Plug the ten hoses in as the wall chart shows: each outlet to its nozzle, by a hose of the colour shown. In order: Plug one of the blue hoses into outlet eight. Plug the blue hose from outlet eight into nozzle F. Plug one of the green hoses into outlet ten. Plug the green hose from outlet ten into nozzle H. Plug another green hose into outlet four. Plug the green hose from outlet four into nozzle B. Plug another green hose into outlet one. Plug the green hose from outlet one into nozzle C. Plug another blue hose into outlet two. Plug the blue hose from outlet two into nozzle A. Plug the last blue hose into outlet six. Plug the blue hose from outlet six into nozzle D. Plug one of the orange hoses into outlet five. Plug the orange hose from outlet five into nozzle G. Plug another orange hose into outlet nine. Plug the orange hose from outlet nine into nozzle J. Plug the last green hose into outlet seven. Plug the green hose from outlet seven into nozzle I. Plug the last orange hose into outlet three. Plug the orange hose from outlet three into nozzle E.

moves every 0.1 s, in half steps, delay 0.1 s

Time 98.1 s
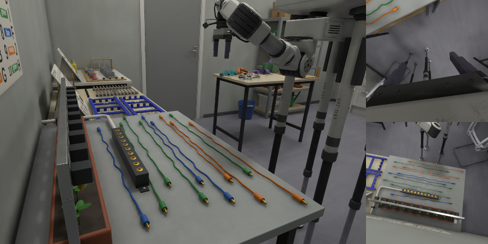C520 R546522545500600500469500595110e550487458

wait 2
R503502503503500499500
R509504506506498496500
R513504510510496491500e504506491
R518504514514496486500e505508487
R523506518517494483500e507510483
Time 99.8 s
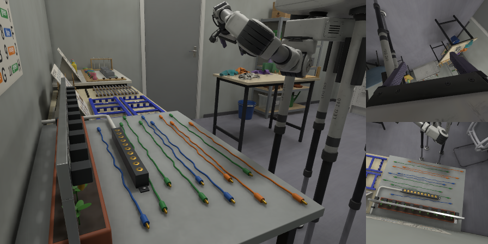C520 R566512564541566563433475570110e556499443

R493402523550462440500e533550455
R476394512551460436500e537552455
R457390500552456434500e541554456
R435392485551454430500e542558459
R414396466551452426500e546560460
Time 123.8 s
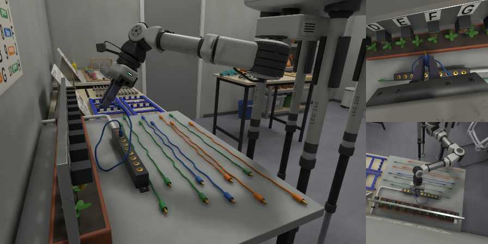C520 R441551418452583472451500587013e551513398

R468512493500504500500
R485506495
hold
hold
hold
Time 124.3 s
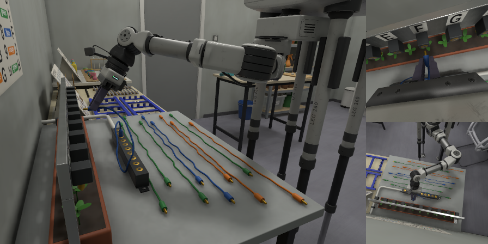C520 R434554418450583475456500590013e546515400

hold
hold
R496500498
R493500496
R485500495501500498500
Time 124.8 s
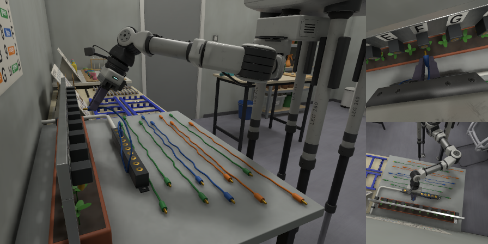C520 R433554418450583475456500590013e546515400

R479500492
R477500488
R477500488
R475498488
R480500490
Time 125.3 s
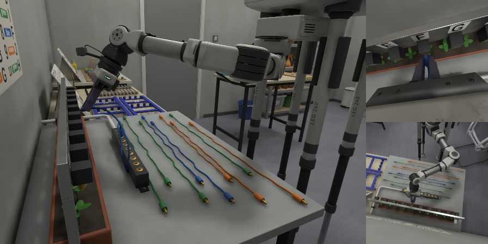C520 R429554416452584476456500590013e542516402

R483500489
R487500491
R485500490
hold
hold
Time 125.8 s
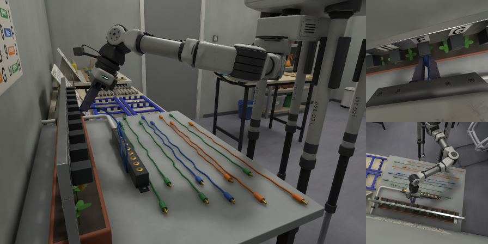C520 R428554416453585476456501590013e541516403

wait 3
R500500500499500502500
R502500501499500506510
R504498502499500506508
R502498501
R502498501500500500500
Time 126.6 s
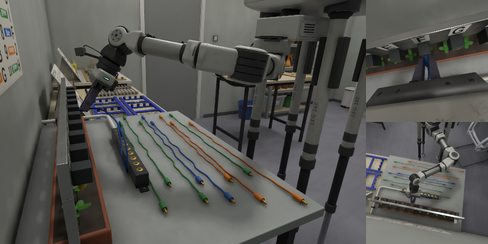C520 R428554416450583476456500590013e542516402

hold
hold
R502496501
R517482506
R535464520500502500505
R549452546500514500500e533472487
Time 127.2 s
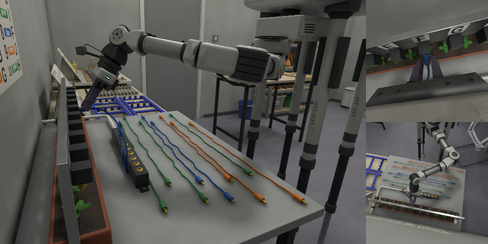C520 R430553416450584476456500590021e543516401

R547454577500530500500
R528476610500554500500
R507500635500574500500e490522502
R494516651500584500500e471532510
R494518653500586500500e458534517
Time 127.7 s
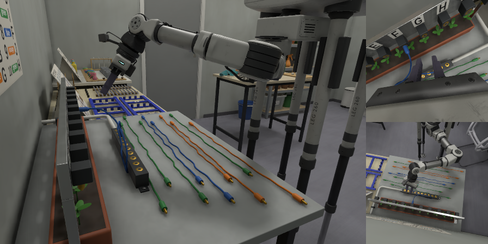C520 R438545438445583494489500599026e547514399

R498530648502590501500
R499548638502592501500e449556526
R501574619502594501500e449568531
R501596601502590501500e451578536
R503612580502578501500e460582536
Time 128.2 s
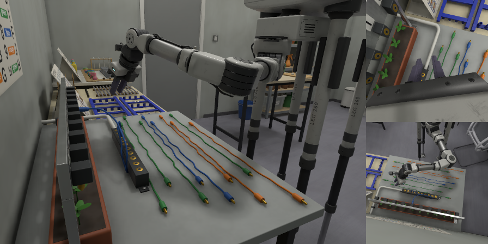C520 R437555473456583534562500578026e536526405

R502612563502564501500e463574540
R501592543500540500500e473556531
R497564525500520500500e486534520
R497534510
R498516504
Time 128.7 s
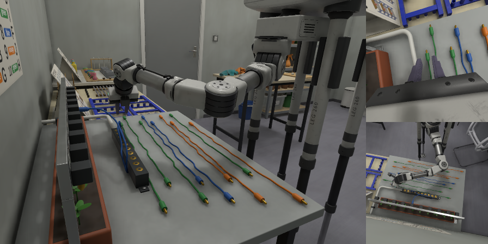C520 R437578487477583551591500542026e528542413

R500506500
hold
R500500500
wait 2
R496522504
R491544509500502500500
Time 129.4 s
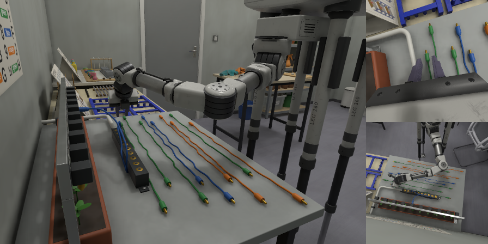C520 R437581488477583551591500541026e528543414

R490552511
R493544510
R496536509e496512507
R496530509
R497518505
